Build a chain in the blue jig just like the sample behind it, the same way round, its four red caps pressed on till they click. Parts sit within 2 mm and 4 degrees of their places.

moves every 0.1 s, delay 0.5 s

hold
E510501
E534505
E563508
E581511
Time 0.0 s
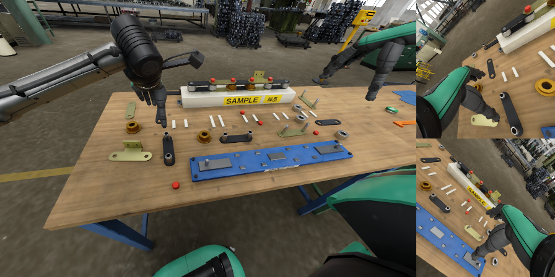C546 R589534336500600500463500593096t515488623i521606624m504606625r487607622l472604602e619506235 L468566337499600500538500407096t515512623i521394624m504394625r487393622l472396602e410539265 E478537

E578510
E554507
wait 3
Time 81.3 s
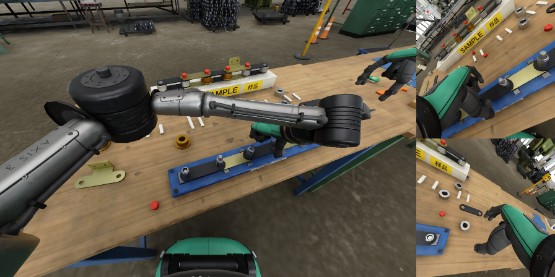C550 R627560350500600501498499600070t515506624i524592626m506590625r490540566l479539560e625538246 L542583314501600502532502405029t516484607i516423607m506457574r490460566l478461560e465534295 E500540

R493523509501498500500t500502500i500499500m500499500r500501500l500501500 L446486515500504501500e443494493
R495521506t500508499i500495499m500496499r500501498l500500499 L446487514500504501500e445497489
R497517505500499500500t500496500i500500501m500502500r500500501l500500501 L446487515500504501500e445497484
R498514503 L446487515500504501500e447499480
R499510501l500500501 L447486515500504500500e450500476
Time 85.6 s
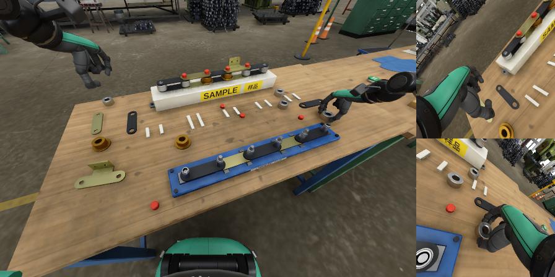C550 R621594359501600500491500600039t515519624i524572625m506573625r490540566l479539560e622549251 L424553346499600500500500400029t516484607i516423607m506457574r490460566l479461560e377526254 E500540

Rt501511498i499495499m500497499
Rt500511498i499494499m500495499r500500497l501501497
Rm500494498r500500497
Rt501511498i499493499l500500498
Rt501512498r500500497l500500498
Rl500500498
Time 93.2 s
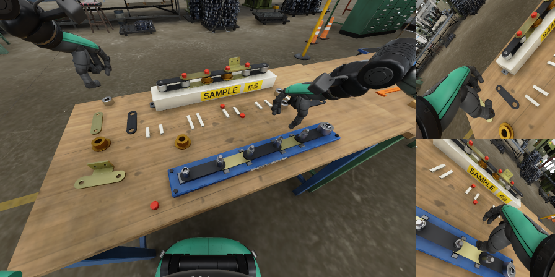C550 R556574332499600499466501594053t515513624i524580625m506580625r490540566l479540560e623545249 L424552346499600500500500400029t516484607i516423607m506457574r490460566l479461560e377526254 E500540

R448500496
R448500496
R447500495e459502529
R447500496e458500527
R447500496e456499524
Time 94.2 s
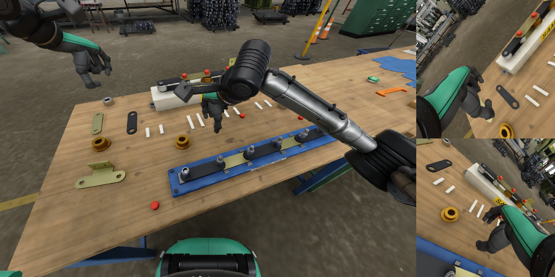C550 R500574328501600500466501594053t515513624i524580625m506580625r490540566l479540560e587559286 L424553346499600500500500400029t516484607i516423607m506457574r490460566l479461560e377526254 E500540

R493520499
R498514500
R500506500
R500501500
hold
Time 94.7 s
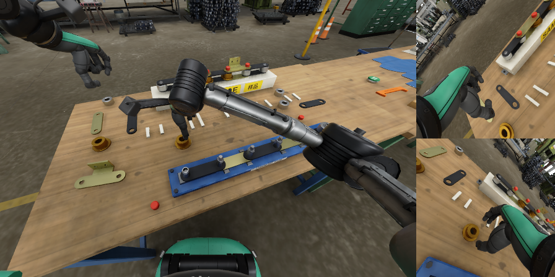C550 R479581326502600500466500594053t515513624i524580625m506580625r490540566l479540560e568561292 L424552346499600500500500400029t516484607i516423607m506457574r490460566l479461560e377526254 E500540

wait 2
R499508499
R498516499
R499519500500499500500
R500516501
R500510500
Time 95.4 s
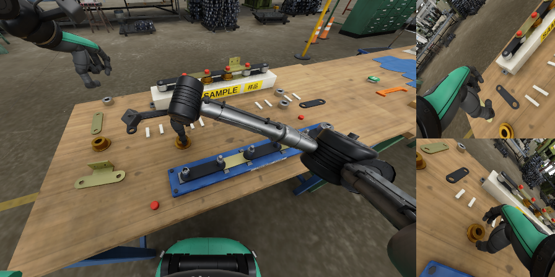C550 R478586326501600501466500594053t515513624i524580625m506580625r490540566l479540560e567563291 L424552346499600500500500400029t516484607i516423607m506457574r490460566l479461560e377526254 E500540

hold
hold
Rt500503500i500497500m500498500
Rt500505500i500495500m500496500
Rt500505500i500495500m500496500
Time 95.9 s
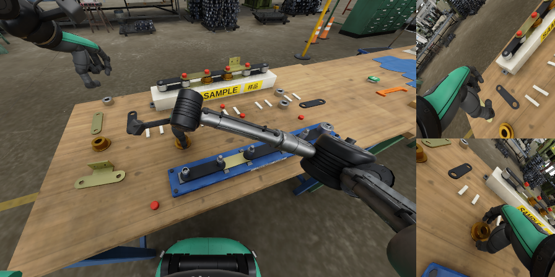C550 R477593326501600501465500594053t515513624i524580625m506580625r490540566l479540560e567566289 L424552346499600500500500400029t516484607i516423607m506457574r490460566l479461560e377526254 E500540

Rt500505500i500495500m500496500
Rt500504500i500495500m500496500
Rt500504500i500495500m500496500
Rt500504500i500495500m500496500
Rt500499500i499500500m500496501
Rt500501500i500499500m501500500
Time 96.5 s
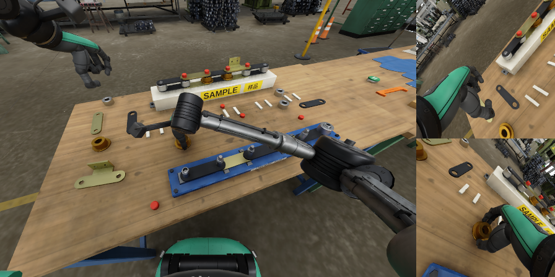C550 R477594326501600501465500594045t515516624i524576625m506577625r490540566l479540560e567567289 L424552346499600500500500400029t516484607i516423607m506457574r490460566l479461560e377526254 E500540

Rt500508499i499496499m500498499r500500499l500500499
Rt501514497i500493498m500496498r500500497l500500497
Rt501512498
Rt501512498i499493499m500495499r500500497
Rt501511498i499493499r500500497l501500498
Rr500500497l501501498
Rr500500497l501501498
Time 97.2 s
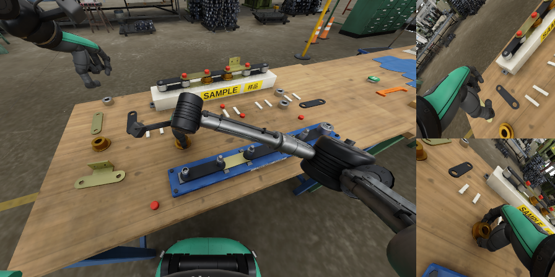C550 R477594326501600501465500594037t515521625i524572625m506572625r490540566l479540559e568567289 L424552346499600500500500400029t516484607i516423607m506457574r490460566l479461560e377526254 E500540

Rr500500497l500500498
hold
R501495500r500501497l500500498
R501490500
R500482500t501512498m500494499l500501498e499490505
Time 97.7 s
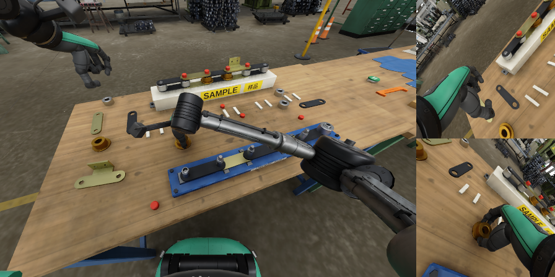C550 R477594326501600501465500594035t515521624i524571625m506572625r490540561l479540555e568567289 L424552346499600500500500400029t516484607i516423607m506457574r490460566l479461560e377526254 E500540

R502477499t502514497i499492499m500493498r499501499
R513475498500497500500t502516496i499491498
R525478497500493500500m500493497r499501499l500501499
R537483496500489500500r500501499
R546488495500487500500
R551490495500486500500
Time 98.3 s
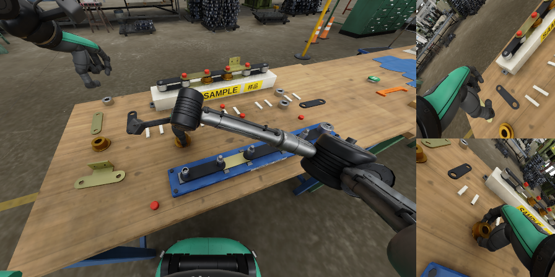C550 R477590326501600501465500594035t515521624i524571625m506572625r491541557l479541552e567565290 L424552346499600500500500400029t516484607i516423607m506457574r490460566l479461560e377526254 E500540

R551490494500485500500e553491473
R551490494499485500500e551488470
R551490495499485499500e548486467
R552490495500485499500
R552490495500485500500
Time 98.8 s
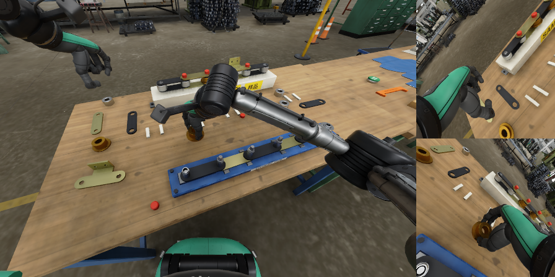C550 R492581324501600501452500588035t516522624i524571625m506571625r490542556l478542551e582562287 L424553346499600500500500400029t516484607i516423607m506457574r490460566l479461560e377526254 E500540

R552490495499485500500
R551490495499485500500
R550491495499486500500
R547492495499487500500
R541494497499488500500
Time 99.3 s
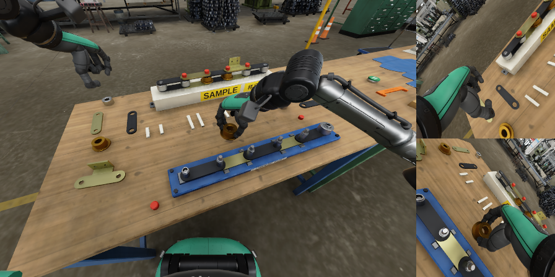C550 R522575321501600501428500570034t516522624i524571625m506571625r490542556l478542551e612554266 L424552346499600500500500400029t516484607i516423607m506457574r490460566l479461560e377526254 E500540

R534498498500490500500
R523505498500494500500
R512510498499497499500
R505507499
hold
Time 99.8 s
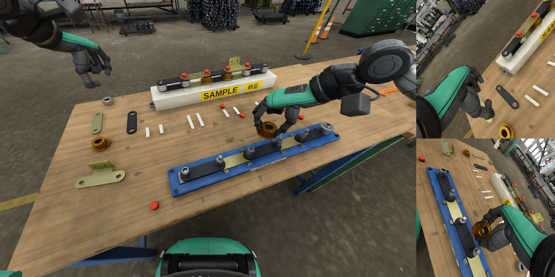C550 R545571319500600501414500551034t516522624i524571625m506571625r490542556l478542551e623546250 L424552346499600500500500400029t516484607i516423607m506457574r490460566l479461560e377526254 E500540

R500499500500500500500
hold
hold
R499502500500500501500
R498506500
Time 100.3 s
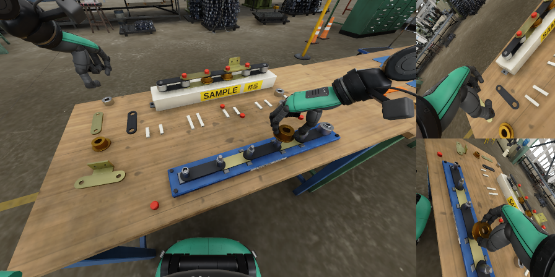C550 R556574318500600500409500542034t516522624i524571625m506571625r490542556l478542551e625542244 L424552346499600500500500400029t516484607i516423607m506457574r490460566l479461560e377526254 E500540

R499508500499500501500
R499508500t500516497r500501500
R500510500
R500512499
R500514499
R500515500
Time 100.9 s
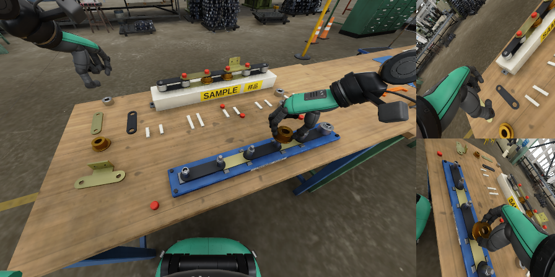C550 R555576318499600500409499542034t516522624i524571625m506571625r490542556l478542551e625542243 L424552346499600500500500400029t516484607i516423607m506457574r490460566l479461560e377526254 E500540

R500515500
R500513500
R500507500
hold
hold
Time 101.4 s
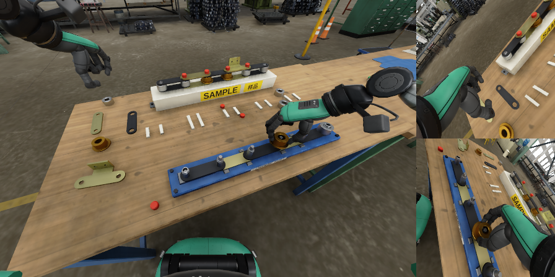C550 R555582318499600499409499542035t515522624i524570625m506571625r490543556l478542551e626543243 L424552346499600500500500400029t516484607i516423607m506457574r490460566l479461560e377526254 E500540

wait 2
R500501500t501508498i499496499m500496499
Rt500501500i500499500m500499500
Rt500499500i500501500m500501500
Rt500499500i500502500m500502500
Rt500498500i500503500m500503500
Rt500498500i500503500m500503500
Rt500493500i500510500m500508500r500498503l500499503
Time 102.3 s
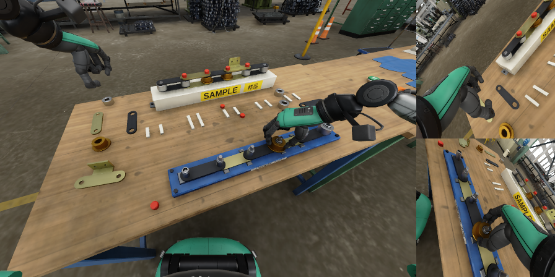C550 R555587318499600499409499542036t515521624i524571625m506572625r490543556l478542551e626544242 L424552346499600500500500400029t516484607i516423607m506457574r490460566l479461560e377526254 E500540

Ri499508500m500509500r500497504
Ri499505500m500509501r500498506l501498506
Rt500499500m500502501l500499504
Rm500499500l500500503
Rr500500502l500500502
Rr500500502
Rm500499500r500500502
Rr500500502l500500501
